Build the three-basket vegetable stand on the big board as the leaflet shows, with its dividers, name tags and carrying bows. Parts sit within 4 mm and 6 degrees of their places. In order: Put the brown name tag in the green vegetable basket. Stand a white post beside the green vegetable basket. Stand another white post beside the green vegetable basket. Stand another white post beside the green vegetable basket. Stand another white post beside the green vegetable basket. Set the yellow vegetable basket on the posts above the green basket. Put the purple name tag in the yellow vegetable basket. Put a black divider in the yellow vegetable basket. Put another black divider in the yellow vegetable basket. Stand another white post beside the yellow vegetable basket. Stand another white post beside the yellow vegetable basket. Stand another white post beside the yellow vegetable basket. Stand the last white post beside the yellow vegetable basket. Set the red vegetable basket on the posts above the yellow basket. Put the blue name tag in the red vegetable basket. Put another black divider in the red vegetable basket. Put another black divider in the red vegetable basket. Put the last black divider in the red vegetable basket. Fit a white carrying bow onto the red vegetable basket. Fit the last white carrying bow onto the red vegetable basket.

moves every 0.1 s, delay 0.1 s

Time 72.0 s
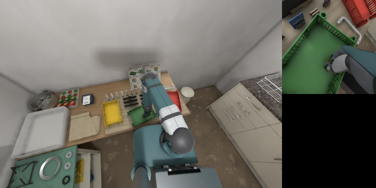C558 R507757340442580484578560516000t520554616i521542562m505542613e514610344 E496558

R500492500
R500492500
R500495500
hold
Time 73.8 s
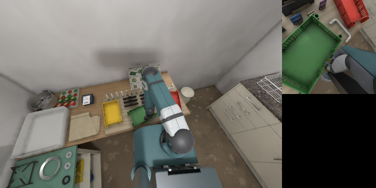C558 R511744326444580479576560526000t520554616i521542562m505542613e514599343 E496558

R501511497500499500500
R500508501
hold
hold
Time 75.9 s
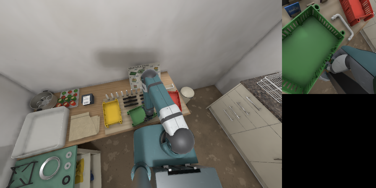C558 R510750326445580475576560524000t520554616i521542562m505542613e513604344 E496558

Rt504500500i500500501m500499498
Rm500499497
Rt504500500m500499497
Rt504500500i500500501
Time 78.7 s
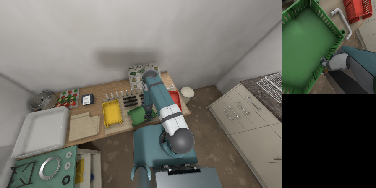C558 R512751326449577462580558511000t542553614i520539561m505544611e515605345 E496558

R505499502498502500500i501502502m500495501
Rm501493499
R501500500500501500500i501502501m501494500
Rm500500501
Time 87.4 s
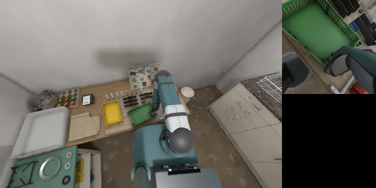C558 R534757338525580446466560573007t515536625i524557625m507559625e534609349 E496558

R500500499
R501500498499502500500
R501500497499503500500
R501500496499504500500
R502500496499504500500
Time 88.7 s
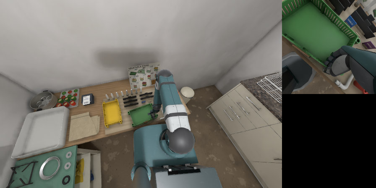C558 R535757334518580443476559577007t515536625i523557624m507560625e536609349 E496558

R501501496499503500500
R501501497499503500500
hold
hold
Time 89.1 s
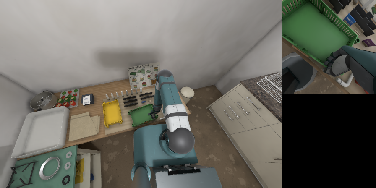C558 R535757333515581443479559578007t515536625i524556625m507560625e537610349 E496558

hold
R501500499499502500500
R502500499499504500500
R502501499499505500500
R501501499499505500500
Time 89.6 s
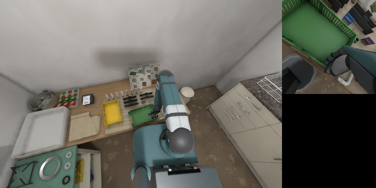C558 R536757332513581442483559579007t515536625i524556625m507560625e537610349 E496558

R501500499498505500500
R502500500498504500500i499500500
R501501500499503500500
hold
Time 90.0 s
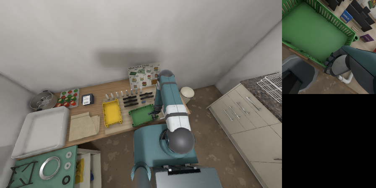C558 R536757332510580441487560579008t515535625i523556625m507560625e538610349 E496558

Ri500498499
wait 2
Rt503518494i499496499m499488495
Rt504525490i499494497m498486493
Rm498485493
Ri499495498
R501500500498500500500
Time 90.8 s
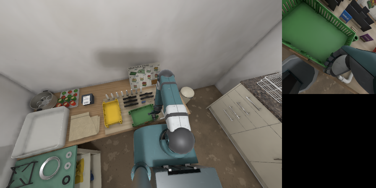C558 R536757332510581442487559580006t514536624i523553623m506560625e538610349 E496558

R501500500498499500500
R500501500498498500500
R500501500498498500500
R500500500498498500500
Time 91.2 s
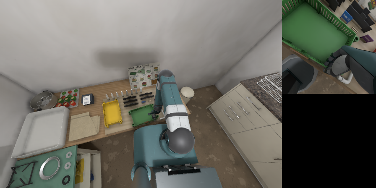C558 R536757332511581442485559579005t514536624i522553623m506560625e538610349 E496558

R500500500498498500500
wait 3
R500501500t503512496i500498499m500492496
Rt501500500i500499500m500499500
Rt500498500i500502500m500502500
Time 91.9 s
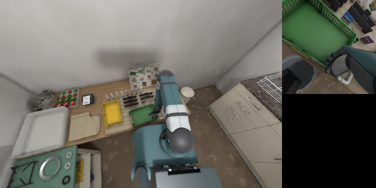C558 R536757332513581442483559579006t514536624i523554623m506560625e538610349 E496558

Rt500497500i500505500m500505500
Rt500490499i501511500m500511500
Rt501485499i501515501m500511500
Rt501488500i501514502
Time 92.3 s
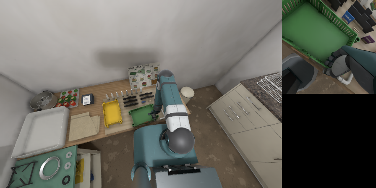C558 R536757332513580441483560578016t514531624i523559623m506565625e538610349 E496558

Rt501495500
Ri500503501
hold
R500494500
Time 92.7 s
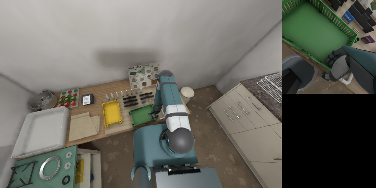C558 R536757332513580441483560578037t515520624i524573625m506573625e538610349 E496558

R500483500
R500475500
R500471500m501500500
R497469505501499500500
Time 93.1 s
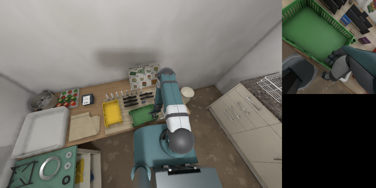C558 R536751332513580441483560578037t515521624i524572626m506573625e538604348 E496558

R491467515503498500500
R484470527505497500500
R478477536507496501500
R475483542509495501500
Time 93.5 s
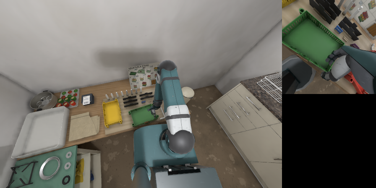C558 R531736341514583447480555581037t515521624i524572626m507573625e532587345 E496558

R474487545509496502500
R473489546509497502500
R473491545510498502500
R473492545510498503500
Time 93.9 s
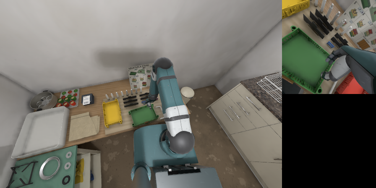C558 R522731358515589458475545586037t515521624i524572626m507573625e527584343 E496558

R473493545510498503500
R473493545510499503500
R474494545510499503500
R474494545510500504500
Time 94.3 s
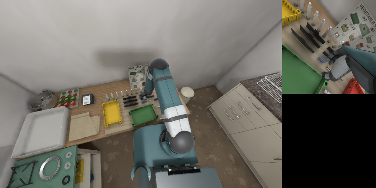C558 R510728378512595471471531591037t515521624i524572626m507573625e522585342 E496558

R474495545510500504500
R474496546510500504500
R473498546509500504500
R474501545509500504500
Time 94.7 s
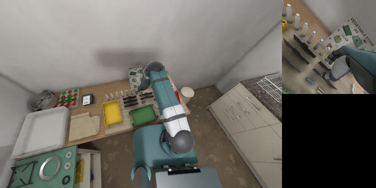C558 R497726401506599486469515594037t515521624i524572626m507573625e518593343 E496558

R475506544510500504500
R479512536508500504500
R486517524506500503500
R493516512
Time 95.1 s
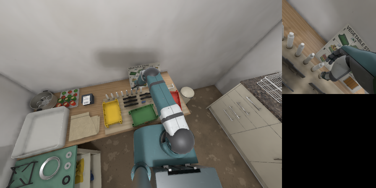C558 R487729419501600497469503595037t515521624i524572626m507573625e515606344 E496558

R498508504502500501500
hold
hold
hold
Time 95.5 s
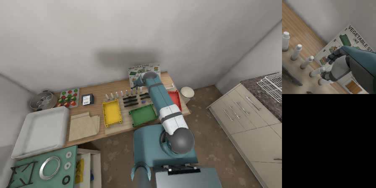C558 R486732421500600500469500595037t515521624i524572626m507573625e515609345 E496558

R500501500
hold
hold
hold
R501508500t500502500i500498500m500499500
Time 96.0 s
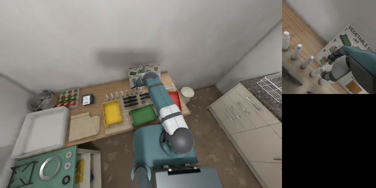C558 R486732421500600500469500595037t515521624i524572626m507573625e515609345 E496558

R501516500t501508499i500495499m499496499
R500521499t500502500i500498500m500499500
R500522500t501509499i500495499m500495499
R500521500t499500500i500499500m500499500
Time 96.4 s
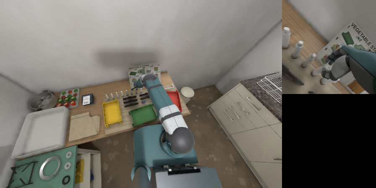C558 R486739421500600500469500595030t516525624i524569625m506570625e515618344 E496558

R500519500t500506499i500496499m500497499
R500512500t499496501i500502501m500501501
hold
hold
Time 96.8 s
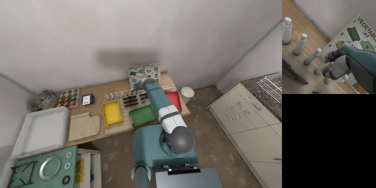C558 R486746421500600500469500595024t515529623i524566625m506568624e515623344 E496558

Ri500501500
Rt500505500i500494500m500495500
hold
Rt500505500i500494500m500495500
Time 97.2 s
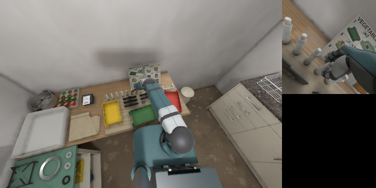C558 R486746421500600500469500595028t515525624i524568626m507568625e515623344 E496558

Rt500504500i500493500m500495500
Rt500504500i500494500m500495500
Rt500499500i500499499m500494500
Rt501504499i499497499m500499499
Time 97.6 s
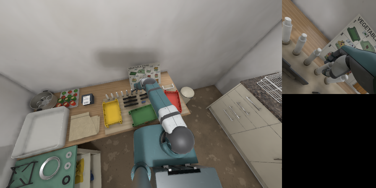C558 R486746421500600500469500595017t515529625i524560626m507561626e515623344 E496558

Rt501511497i499495498m500497498
Rt501514496i499494498
Rt501512497i499494498m499496498
R500499500i499493498
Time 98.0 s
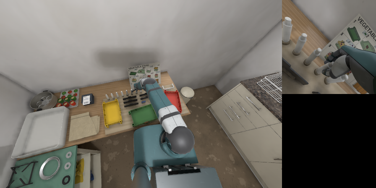C558 R486746421500600500469500595015t515531624i524560626m507561625e515623344 E496558

R500492500m500495498
R500484499m500495498
R500478496t501512497
R499473492501499500500
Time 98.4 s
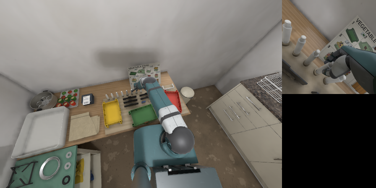C558 R486743421500600500469500595015t515531624i524559626m506561625e515619344 E496558

R497468481502498501500
R496466468502498501500t502513496i498493498m500494498
R496472458501497501500t502515496i498492498
R495480451500496500500
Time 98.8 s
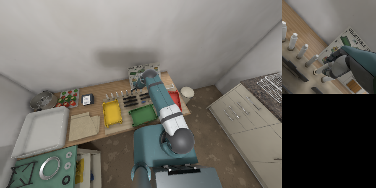C558 R485728410499600503466496594014t515531624i524560626m506561625e513597342 E496558

R495488448499496500500i499491497
R496493447498496500500m499493497
R496496446498495499500
R495497445498494499500
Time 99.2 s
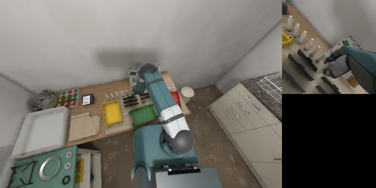C558 R483723388498600503461497592014t515531624i525559626m506561625e509586338 E496558

R495498445498494499500
R496499445498494499500
R496500446498494499500
R496500446498493499500
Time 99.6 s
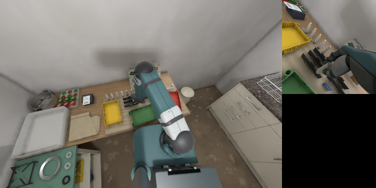C558 R482722368499600501453499588014t515531624i525559626m506561625e504582334 E496558

R496501445498492499500
R496502445498492499500
R496503445498491500500
R496505446499490500500
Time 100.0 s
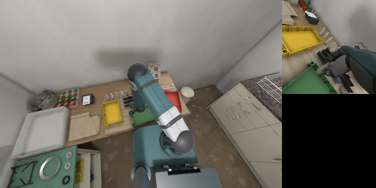C558 R481722341501600498442502581014t515531625i525559626m506561625e494582327 E496558

R497510448500489500500
R499515451500489500500
R500518463501491501500
R501518477501494501500
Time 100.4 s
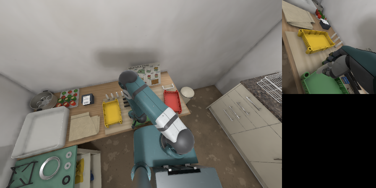C558 R481726322501600499431502572014t515531625i525559626m506561625e485588323 E496558

R501512489
hold
hold
hold
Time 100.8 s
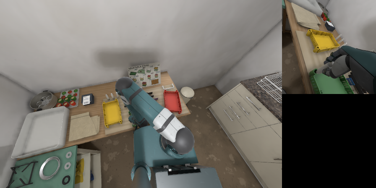C558 R481731316500600500427500569014t515531625i525559626m506561625e481596321 E496558

hold
R497504499500499500500
R495509498500498501500
R496511498
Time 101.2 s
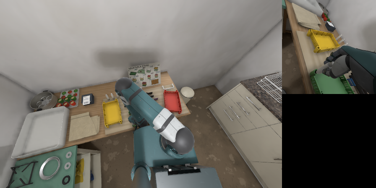C558 R480733316500600500426500568014t515531625i525559626m506561625e480598321 E496558

R499511500
R501511501500500500500
R500510501
R500506500
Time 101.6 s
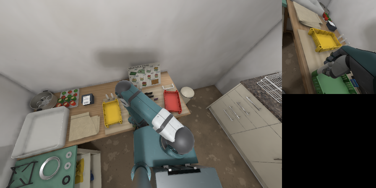C558 R479738316500600500426500568014t515531625i525559626m506561625e479602321 E496558

hold
hold
hold
R499501503
R498501507500501500500
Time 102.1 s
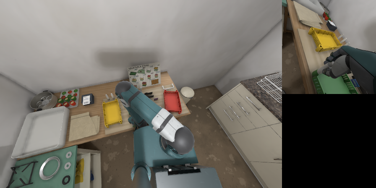C558 R479738316500600500426500568013t515531624i525558626m506561625e479603321 E496558

R497501509
R496501509500501500500
R497501509500502500500
R497502509
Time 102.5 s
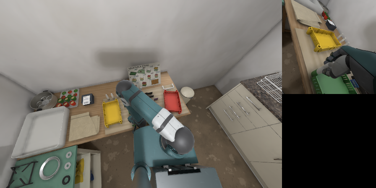C558 R478738319500600500427500569013t515531624i525558626m506561625e480602322 E496558

hold
hold
hold
Rt501511497i498494498m501496498
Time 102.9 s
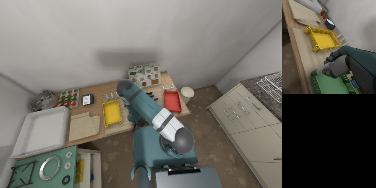C558 R477738321500600500428500570013t515531624i525558626m506561625e481601323 E496558

Rt500504499i499498499m500498499
Rt500499500i500501500m500501500
Rt500497500i500503500m499503500
R500501501t500495500i500505500m500505500
Rt501489500i499512500m500513500
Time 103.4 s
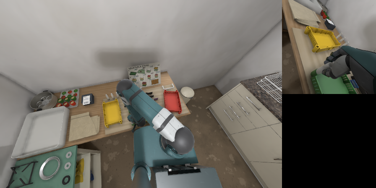C558 R477738321500600500428500570018t514529625i525560626m506562625e481602323 E496558

Rt501492500i500512500m500509500
Rt500496500i500508500m501505500
Ri500503500
hold
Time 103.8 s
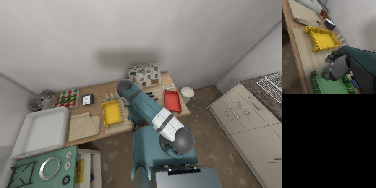C558 R477738321500600500428500570038t515520625i524572626m506573625e481602323 E496558

R500498500
R500489500
R500479501
R500472502500501500500
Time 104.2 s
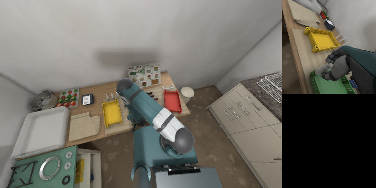C558 R477734321500600500428500570038t515520625i524573626m507573625e482597322 E496558

R501470505
R503471517500505500500
R506474531499509500500
R510482543499511500500
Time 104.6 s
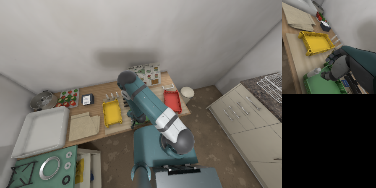C558 R479721328500600500434500575038t515520625i524573626m507573625e488582323 E496558

R512491551500512500500
R513496554500512499500
R513498556500511500500
R514500555501510500500
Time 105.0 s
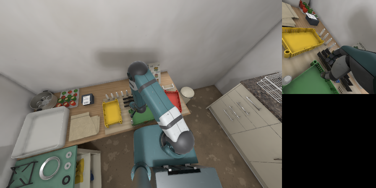C558 R483719348500600499446501584038t515520625i524573626m507573625e498578328 E496558

R515502555501510500500
R515503555500509500500
R514502555500508500500
R514502554501507500500
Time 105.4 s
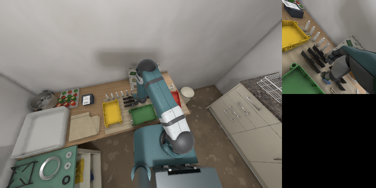C558 R488720371500600499459501591038t515520625i524573626m507573625e508579335 E496558

R514503554501507500500
R514504554501507500500
R514504554501506500500
R514506554501505500500
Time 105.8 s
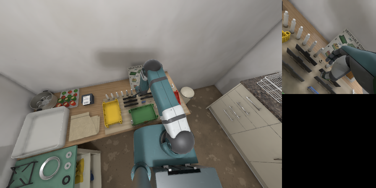C558 R494722397500600500469500595038t515520625i524573626m507573625e516587341 E496558

R514508553500505500500
R513512551500505500500
R512517547501504500500
R509521534
